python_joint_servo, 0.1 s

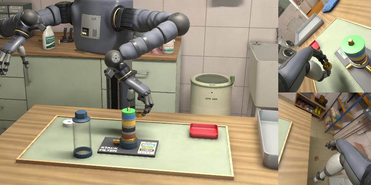R joints 81 15 -71 92 -134 94 -112, 594 8 241, 0 0 -100, 100 0 0, 96, tips 15 -12 123, 21 106 124, 4 106 125, -13 107 122, -28 104 102. L joints 109 72 -128 103 67 -98 141, 427 515 116, -1 0 -100, 32 -95 0, 23, tips 16 -28 124, 23 -67 125, 7 -65 126, -10 -43 56, -22 -42 51. Torso joints 746. Base. Camera 1605 1353 693, -77 -55 -33, -58 81 0
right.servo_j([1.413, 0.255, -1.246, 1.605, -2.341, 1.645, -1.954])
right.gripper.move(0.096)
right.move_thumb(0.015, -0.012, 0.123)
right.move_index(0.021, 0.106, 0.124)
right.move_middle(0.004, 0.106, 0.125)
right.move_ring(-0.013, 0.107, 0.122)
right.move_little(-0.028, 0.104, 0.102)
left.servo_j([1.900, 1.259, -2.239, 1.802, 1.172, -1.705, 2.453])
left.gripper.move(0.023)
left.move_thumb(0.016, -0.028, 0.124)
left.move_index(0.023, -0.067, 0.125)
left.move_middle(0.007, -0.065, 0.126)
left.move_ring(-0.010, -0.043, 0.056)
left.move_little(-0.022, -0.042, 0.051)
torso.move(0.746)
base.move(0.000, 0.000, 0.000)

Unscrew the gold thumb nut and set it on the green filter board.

right.servo_j([1.412, 0.255, -1.246, 1.606, -2.342, 1.644, -1.953])
left.servo_j([1.765, 1.319, -2.171, 1.874, 1.026, -1.625, 2.382])
left.gripper.move(0.008)
left.move_thumb(0.017, -0.043, 0.120)
left.move_index(0.022, -0.058, 0.123)
left.move_middle(0.006, -0.058, 0.123)
left.move_ring(-0.010, -0.043, 0.055)
left.move_little(-0.021, -0.042, 0.051)
